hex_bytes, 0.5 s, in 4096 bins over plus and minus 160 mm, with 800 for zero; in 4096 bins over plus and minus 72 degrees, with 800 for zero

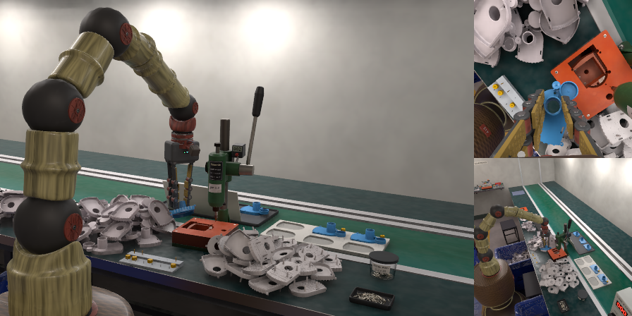R -153 443 1542, -2 100 -1, 83 2 56, 28. Base. Camera 596, 1 20 98, 100 -3 0

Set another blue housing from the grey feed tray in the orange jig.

85E8657D06A878CBDBE1B800800800
